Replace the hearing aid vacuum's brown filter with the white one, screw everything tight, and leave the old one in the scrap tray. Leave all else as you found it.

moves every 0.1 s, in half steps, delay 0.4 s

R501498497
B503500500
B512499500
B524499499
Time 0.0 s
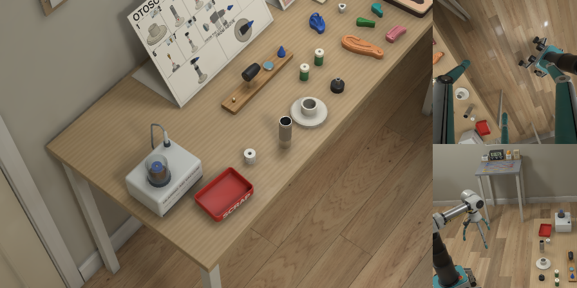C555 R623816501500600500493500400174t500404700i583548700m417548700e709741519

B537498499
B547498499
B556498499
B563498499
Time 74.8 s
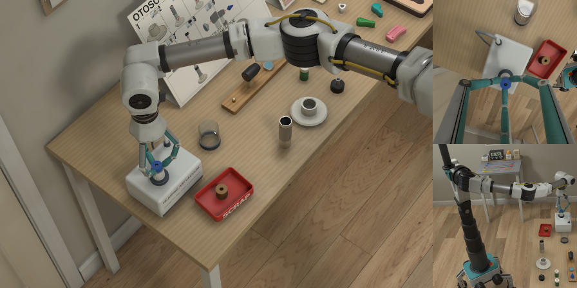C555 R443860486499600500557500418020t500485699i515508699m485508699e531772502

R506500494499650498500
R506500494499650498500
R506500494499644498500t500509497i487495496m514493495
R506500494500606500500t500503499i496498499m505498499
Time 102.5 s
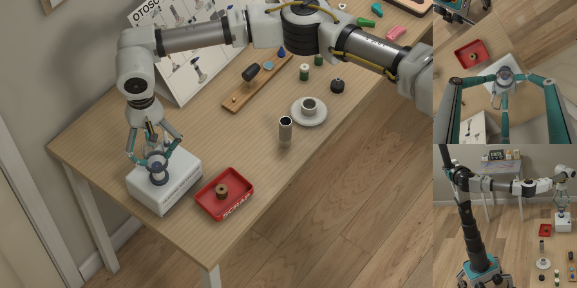C555 R443847486500600500402500521046t500471698i525515699m474516699e531765503

R502532496
R503528498
R503522498
R502518499
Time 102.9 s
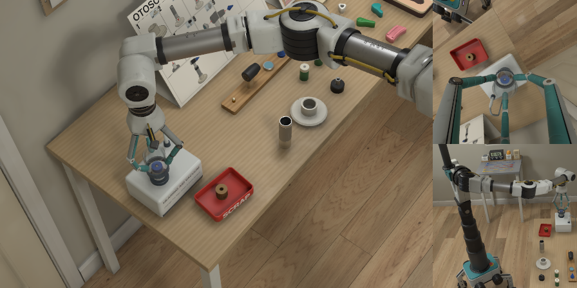C555 R443854486501600500402501521046t500471698i525515699m474516699e530768502

R502512499
R502508499t500531491i459477482m542471480
hold
hold
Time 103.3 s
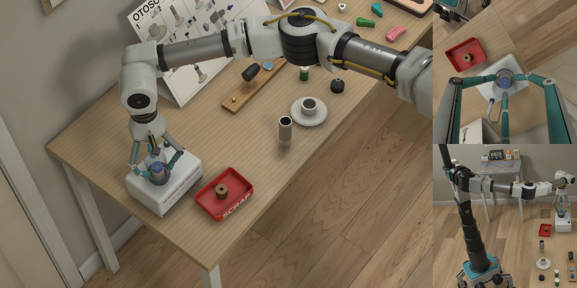C555 R444859486501600500402501521046t500471698i525515699m474516699e530770501

R502500499500522500500
R502500499500550500500
R502500499500586500500
R502500499500614500500
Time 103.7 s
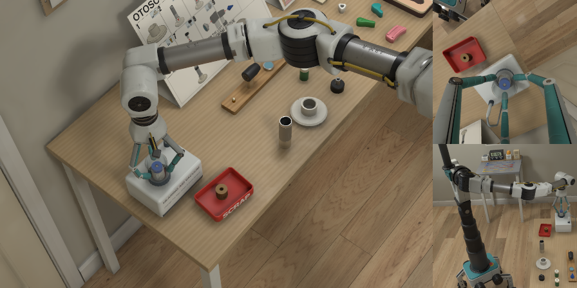C555 R443861486500600500402500521046t500470698i525515699m474515699e530771501

R502498499500632500500
R502498499500640500500
R503498501500642500500
R504498499500642500500
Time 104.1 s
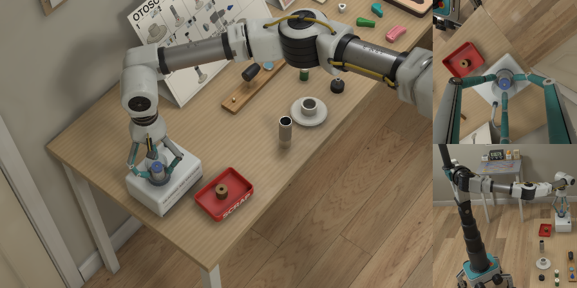C555 R443861486500600500409500541046t500470698i524515699m473515699e530771501

R504498499500642500500
R504498499500642500500
R504498499500642500500
R504498499500642500500
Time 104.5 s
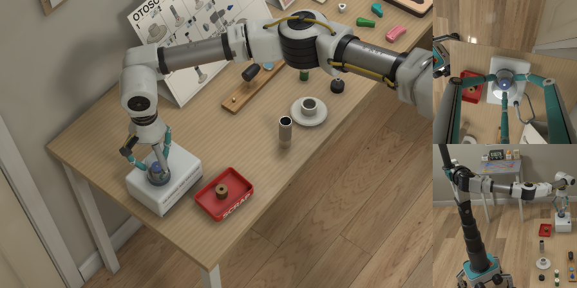C555 R443861486500600500460500592046t500470698i524515699m473515699e530772501

R503498498500642500500
R505498497500642500500e499500498
R505498497500642500500
R505498497501642502500
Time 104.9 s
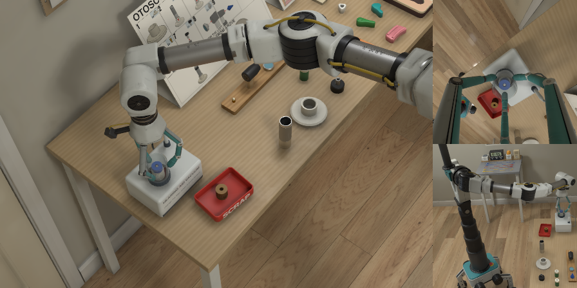C555 R443861486501600500537500593046t500470698i524515699m473515699e530773501

R505498497501642502500
R505498497500642500500
R504498495500642500500
R502498496500642500500
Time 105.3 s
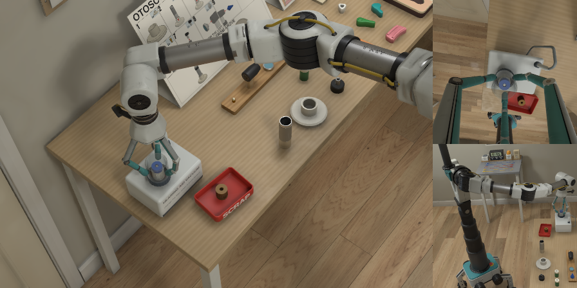C555 R443861486500600499592500539046t500470698i524514699m473515699e531773501

R502498496500642500500
R502498496500644500500
R502498496500644500500t499532490i461477482m542473480
R502498496500642500500
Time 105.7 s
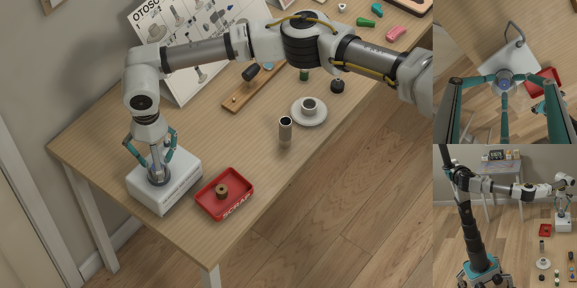C555 R444861486500600499593500462046t500470698i524514699m473515699e531773502

R502498496500642500500
R502498496500642500500
R501498497500642500500
R501498497500642500500
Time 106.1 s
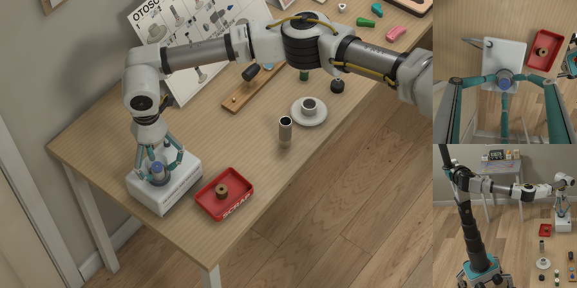C555 R444861486500600500538500408046t500470698i524515699m473515699e531774501

R501498497500642500500
R501498497500636500500t499525493i470482488m533479487
R501498497500600500500t500509498i489494497m511493497
R502498499500558500500t500499500i500501500m499500500
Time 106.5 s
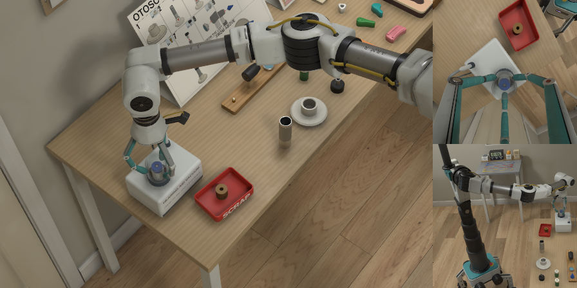C555 R444861486499600500462500408046t500470698i524514699m473515699e531774501

Rt500499500i501501500m499500500
R503498498500498500500t500499500i501501500m499500500
R503498498500458500500t500498500i501501500m498500500
R503498498500416500500t500495500i505503500m495502500
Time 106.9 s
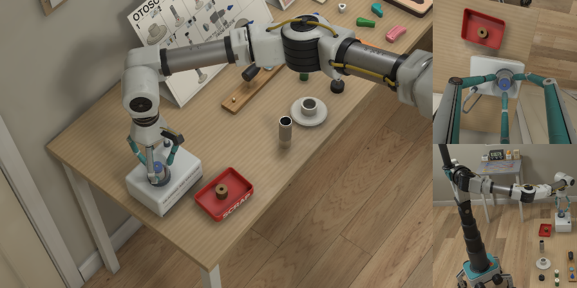C555 R443861486500600500409500457047t500470698i525514699m473515699e531775501

R502496499500382500500t500494500i506503500m495503500
R502496499500368500500t500497501
R502496499500364500500t500499501m499501501
R503496498501364502500i501501501
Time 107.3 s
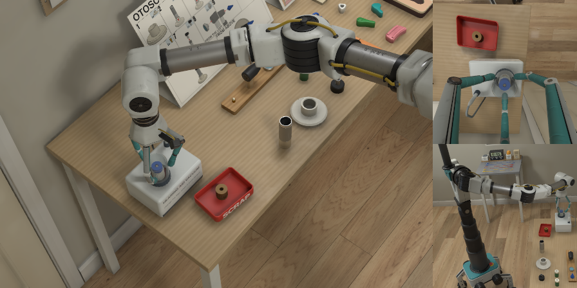C555 R443862486500600500408500462052t500467698i527516699m471516699e531775501

R502496496501362502500
R502496496501362502500
R501496497500362500500
R502496499500364500500
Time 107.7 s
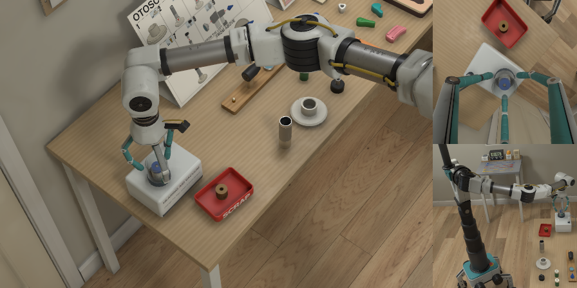C555 R443862486500600500452500412063t500462699i533519699m466519699e531775501

R502496499500364500500
R502496499501364502500
R502496499501362502500
R501496497501362502500
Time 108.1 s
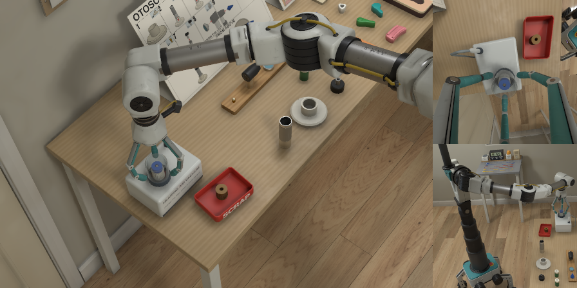C555 R443861486499600500526500403064t500462699i534520700m467519700e531774501

R503496498500362500500
R503496498500362500500
R503496498500362500500
R501496497500364500500t500503500i497498500m503499500
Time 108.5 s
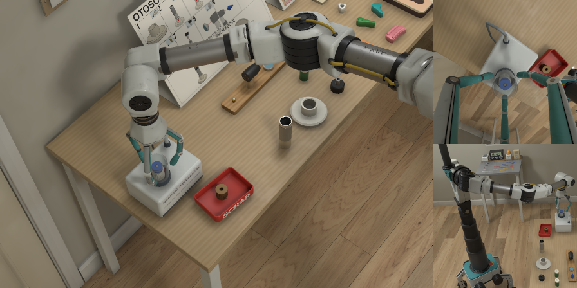C555 R443861486500600499585500448064t500462699i534520700m467519700e531774501

R501496497500364500500t500505500i495497500m505497500
R501498497500370500500t500505500m505497500
R503498498500404500500t500505500i495497500m505497500
Rt500505500i495497500m505497500
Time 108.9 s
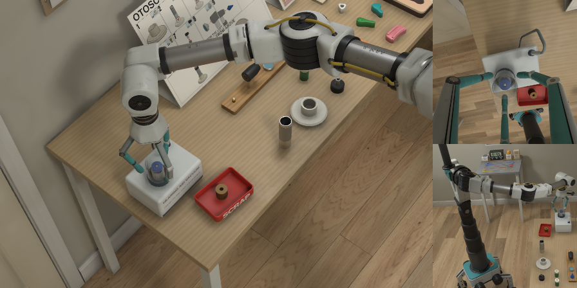C555 R443861486500600499598500522064t500462699i534520700m467519700e531773501

Rt500505500i495497500m501500500
Rt500506499i492495498m509496498
Rt500519494i475485491m526486491
Rt500531489i461477483m541478483
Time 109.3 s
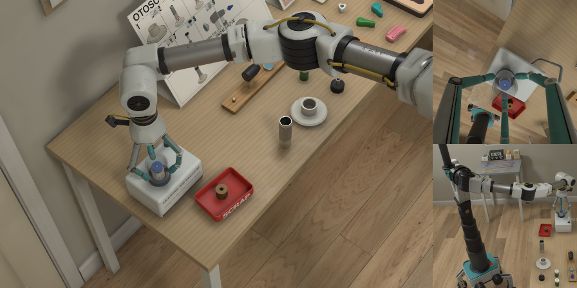C555 R443861486501600499560500580052t500468699i529517700m471516700e530773500

Rt500534488i457475480m545476480
hold
R503494501501522502500
R503494501501562502500
R503496501501602502500
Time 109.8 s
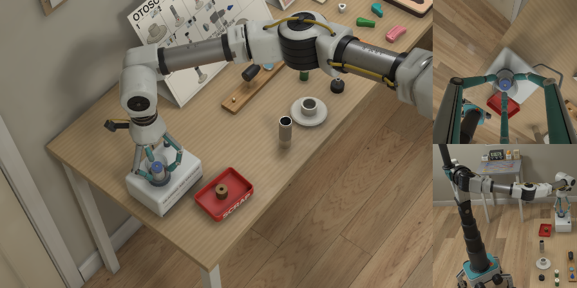C555 R443862486501600499553500585046t500472698i526515699m473514699e530773500

R503496501500626500500
R503496501500636500500
R504496499500638500500
R504496499500638500500
R504496499501638502500
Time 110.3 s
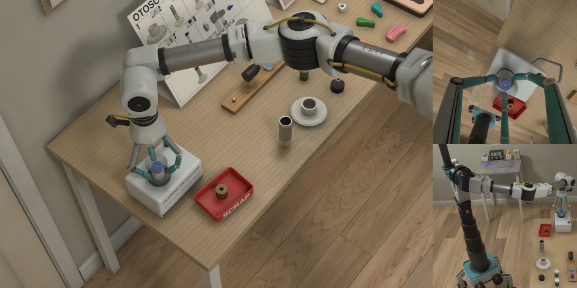C555 R443862486500600500572500569046t500472698i526515699m473515699e530773501

R504496499500638500500
R506496498500638500500
R505496497500638500500
R505496497500638500500
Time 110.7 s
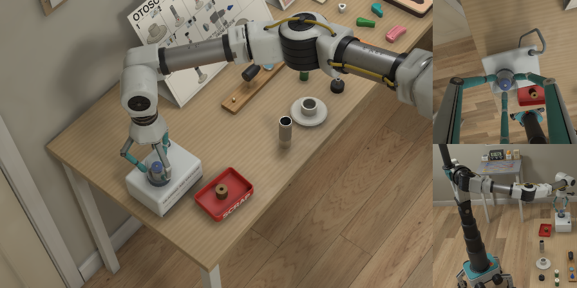C555 R443862486500600499600500501046t500472698i526515699m473515699e531773501

R505496497502638499500
R505496497500638500500t500532489i456476480
R504496495502638499500
R504496495500638500500
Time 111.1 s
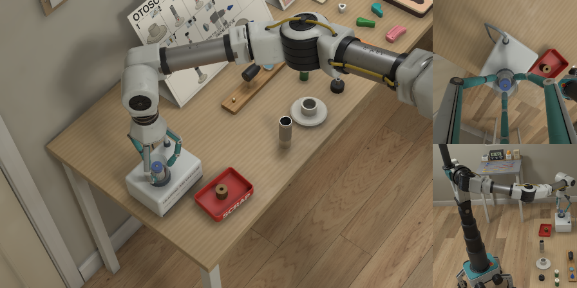C555 R443862486500600499573500431046t500472698i526515699m473515699e531774501

R502496496500638500500
R502496496500638500500e495498496
R502496496502638499500
R502496496502638499500m545477480
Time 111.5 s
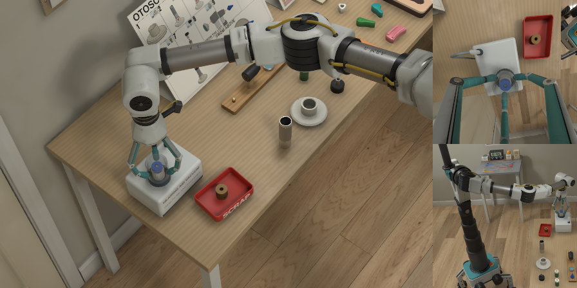C555 R444862486500600500505500400046t500472698i526516699m473515699e532775501

R502496496500616500500t500516496i477487493m524488493
R502494496500576500500t500499500i499500500m500500501
Ri500501500m499500500
Rt500499500i501501500m499500500
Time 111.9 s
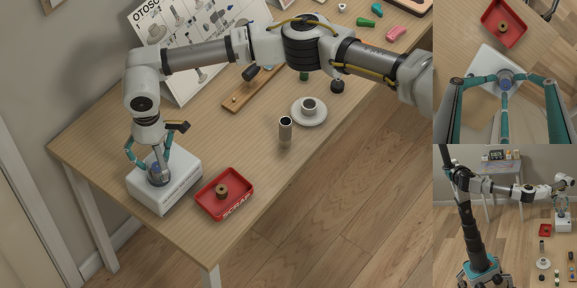C555 R444862486500600500434500425046t500472698i526516699m473515699e531775501

R501496497500480500500t500499500i501501500m499500500
R501496497500438500500t500498500i501501500m498501500
R502496499500398500500t500493500i505503499m495503499
R503496498500374500500t500492501i505502500
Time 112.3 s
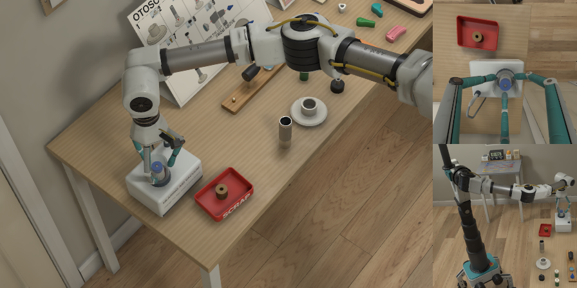C555 R444862486500600500406500467050t500470699i528516700m472516700e531775501

R503498498500366500500t500495501
R503498498501364502500m500501500
R502496499501364502500t500501500
R502496499501364502500
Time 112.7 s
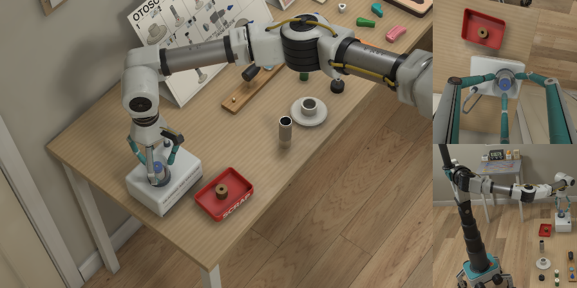C555 R444862486500600500417500445056t500466699i530518700m469517700e531775501

R502496499500362500500
R502498496500362500500
R502496496500362500500
R502496496500364500500
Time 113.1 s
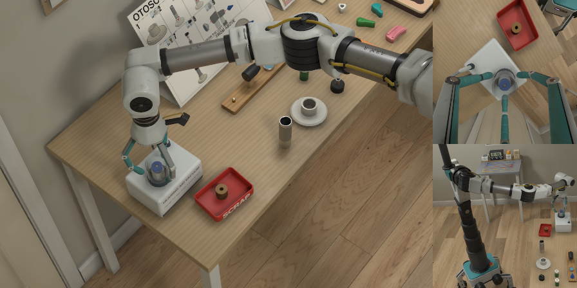C555 R444862486500600500477500403064t500461700i534519700m467519699e531774501

R502496499500364500500
R502498499500364500500
R502498499500364500500
R503496498501364502500
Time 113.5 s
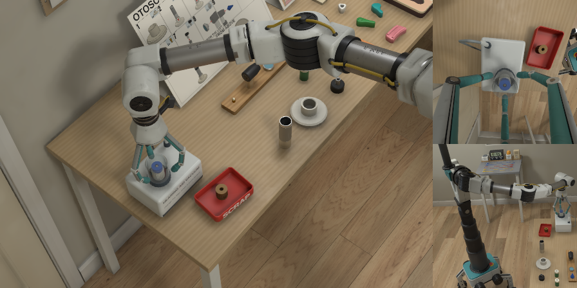C555 R443862486500600500550500414064t500462699i534519700m467519699e531774501

R503496498501364502500
R503496498501362502500
R501496497500362500500t500505500i495498500m504498500
R501496497500362500500
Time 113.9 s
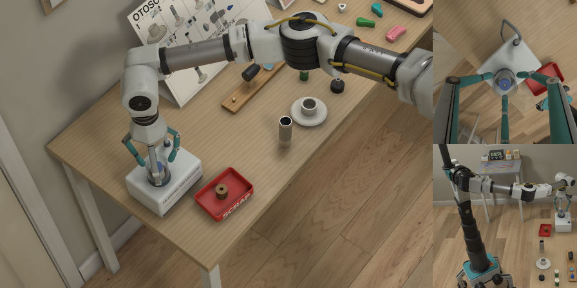C555 R443862486500600499596500472064t500462699i534519700m467519699e531773501

R501496497500386500500t500505500i495498500m504498500
R503496498500426500500t500505500i495497500m504497500
Rt500505500i495497500m504497500
R503496498t500501500i495497500m504498500
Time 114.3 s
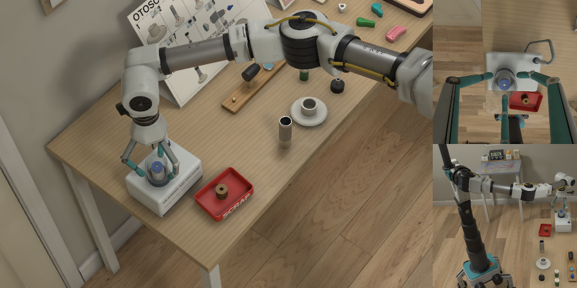C555 R444862486500600500589500546062t500463700i533519700m468519699e531773501

Rt500507498i491494497m509496498
Rt500521494i475485491m525486492
Rt500534489i461477483m539478484
Rt500536487i458476480m542476481
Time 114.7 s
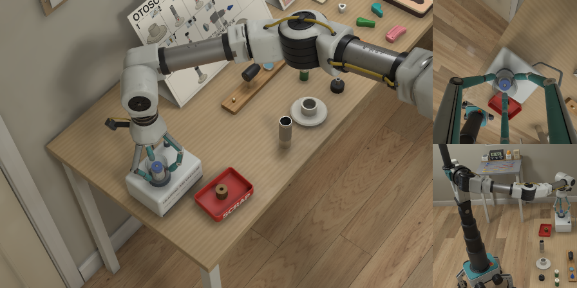C555 R443862486500600500556500583050t500468700i527516700m472516699e530772501

R503496498500508500500t500536487i457475479m543474480
R503496498500544500500t500536487i456474479m544473480
R504496499500588500500m544472479
R504496499500622500500i455474478
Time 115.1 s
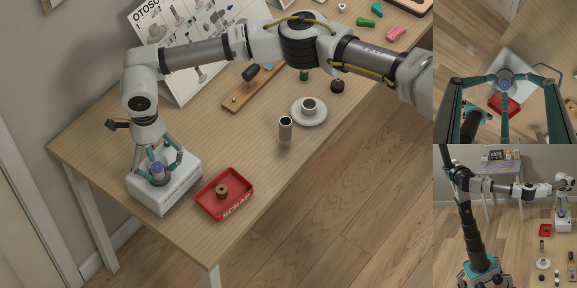C555 R443862486500600500555500584047t500470699i525515699m474516699e530772501

R504496499500638500500
R506496498500642500500
R506496498501644502500
R506496498501644502500
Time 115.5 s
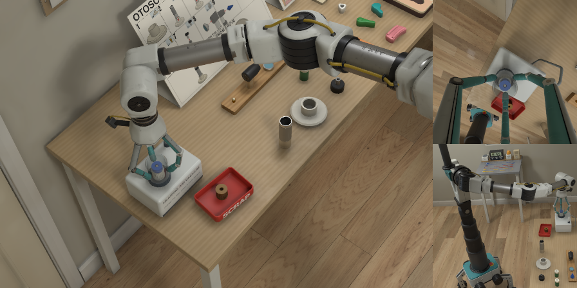C555 R443862486501600500570500572046t500471698i525515699m474517699e530772501

R505496497500644500500
R505496497500644500500
R505496497500646500500
R505496497500646500500i456475479m544471479
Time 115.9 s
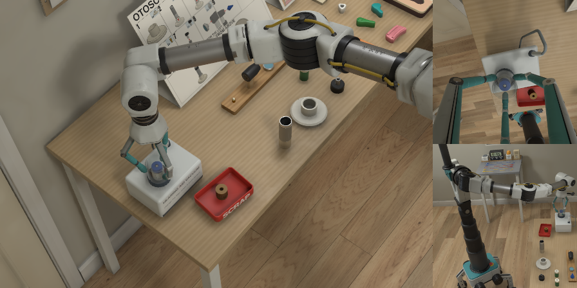C555 R443862486500600499600500503046t500471698i525515699m474516699e531773501

R505496497500644500500
R504496495500644500500
R504496495500638500500
R504496495502612499500
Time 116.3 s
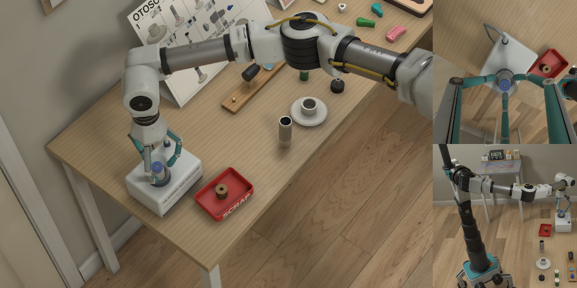C555 R444862486500600500572500430046t500471698i525515699m474516699e531774501

R502496496500582500500
R502496496500556500500
R502496496500544500500
R503496498500540500500
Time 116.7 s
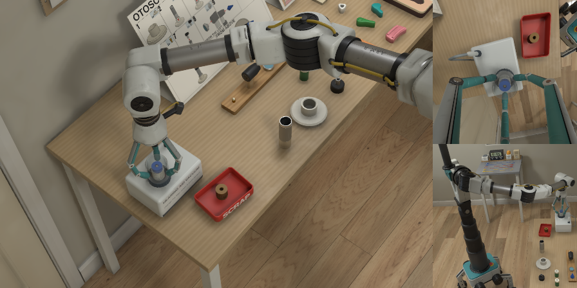C555 R444862486499600500500500400046t500471698i524515699m473516699e532775502

R502496496502540499500t500535488i455475479m543469479
R505496497502540499500
R504496495502540499500i454477479m542468479
R505496497500534500500
